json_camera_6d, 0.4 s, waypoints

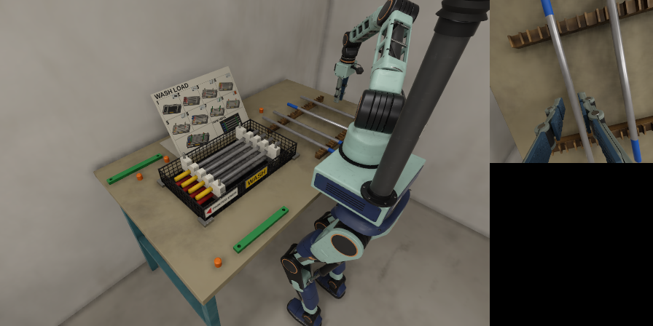R 482 -337 1370, 1 76 65, -71 47 -53, 27. Base. Camera 752, -1 -76 -65
{"arm": {"position": [0.482, -0.337, 1.370], "rotation": [0.706, 0.456, -0.542, -0.709, 0.467, -0.529], "gripper": 0.027}, "base": [0.000, 0.000, 0.000]}

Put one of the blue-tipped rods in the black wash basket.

{"arm": {"position": [0.484, -0.288, 1.412], "rotation": [0.705, 0.458, -0.542, -0.709, 0.465, -0.530], "gripper": 0.027}, "base": [0.000, 0.000, 0.000]}
